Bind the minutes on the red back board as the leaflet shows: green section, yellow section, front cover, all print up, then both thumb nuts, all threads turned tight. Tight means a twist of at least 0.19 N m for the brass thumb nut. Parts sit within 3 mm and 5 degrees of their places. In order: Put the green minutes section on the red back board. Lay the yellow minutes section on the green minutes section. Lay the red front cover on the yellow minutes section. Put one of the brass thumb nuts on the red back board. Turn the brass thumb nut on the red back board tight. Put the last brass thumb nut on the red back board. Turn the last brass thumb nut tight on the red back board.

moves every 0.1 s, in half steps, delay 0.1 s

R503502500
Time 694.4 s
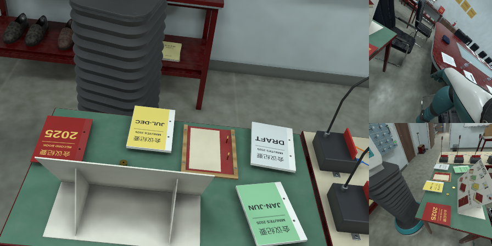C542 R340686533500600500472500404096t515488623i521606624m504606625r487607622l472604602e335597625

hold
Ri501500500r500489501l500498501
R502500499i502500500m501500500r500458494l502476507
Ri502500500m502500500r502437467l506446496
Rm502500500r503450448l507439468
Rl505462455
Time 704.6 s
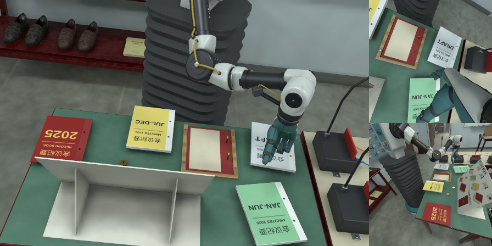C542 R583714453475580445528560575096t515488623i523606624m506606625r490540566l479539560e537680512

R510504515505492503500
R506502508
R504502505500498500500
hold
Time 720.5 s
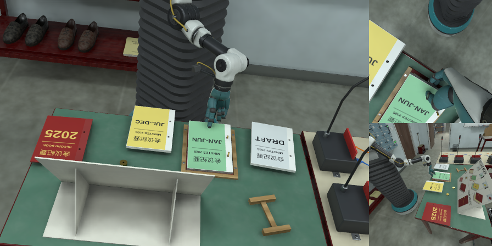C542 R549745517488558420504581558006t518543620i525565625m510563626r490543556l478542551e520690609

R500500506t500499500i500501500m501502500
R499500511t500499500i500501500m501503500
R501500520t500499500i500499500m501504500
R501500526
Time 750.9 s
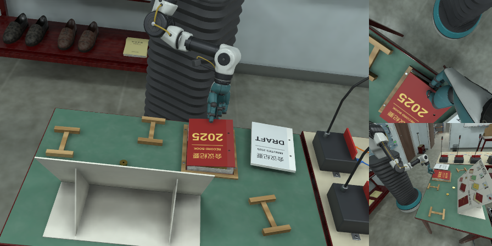C542 R549741520490554417502584554000t515546620i519558625m504557625r490543556l478542551e499695596

R500502500508502501500
R501502502i497478489
R501502502500500500500t501529482i490477488m498485492
hold
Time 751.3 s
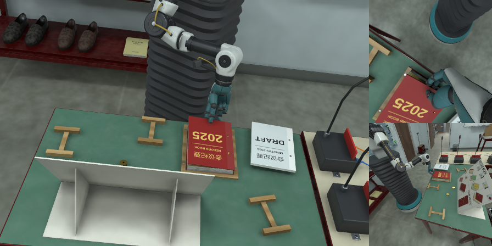C542 R550741520490559420502581559000t517546620i525558625m508558625r490543556l478542551e499694595

Rt503528483i495477488
hold
hold
Rt501515493i496488495m498492496
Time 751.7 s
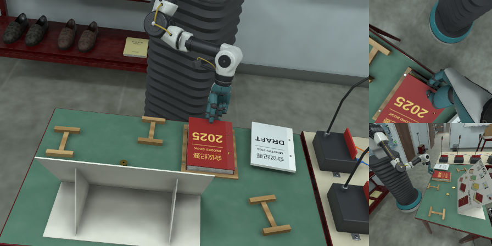C542 R550741520490558419502581558000t516546620i525558625m508558625r490543556l478542551e499694595

R500500500t499500500i499500500m500499500
Rt500498500i500502500m500502500
Rt500497500i501503500m501503500
R501500502t500499500i500501500
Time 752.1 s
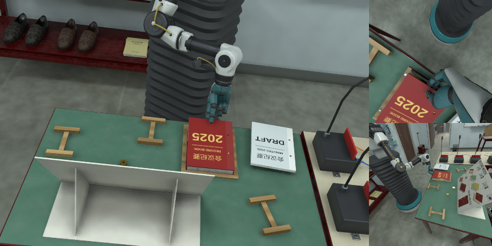C542 R549741519490558419502581558001t516544620i525561625m508559625r490543556l478542551e499694594

R501498502t500497500i500502500m501504500
R501498504t499490502i500504500m500506500r500498504l501498502
R502498512t499488503i499504500m499506500l500499502
R501500520t499490503i499503500m498506500r500497504l500498506
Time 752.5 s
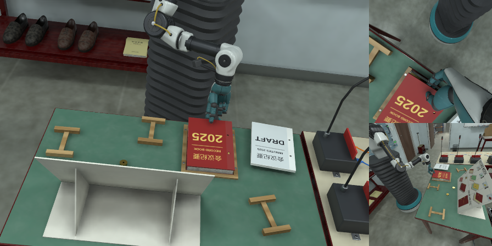C542 R549741520490558419502581559011t516538621i525564625m508564625r490542558l479541552e498694595

R501500523t500494502r500499505
R501500526t500495501i499502499m499501500l500500503
R501494526i499502500r500500504l501500502
R502478524t500495500m500501500
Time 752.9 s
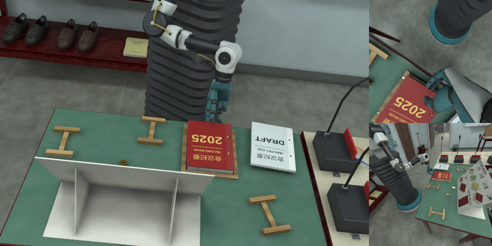C542 R550741524490558419502581559024t515529624i524567625m506568625r490540563l478540557e497695598

R503452519m500501500r500500502
R502438514l500500501
R501442510
R501462507t500500501
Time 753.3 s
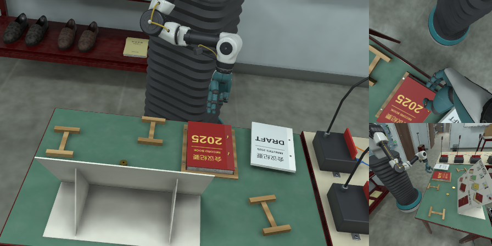C542 R550731528490558419502581558029t515525624i523569626m506569625r490540566l479539559e493692595

R503484503
hold
hold
hold
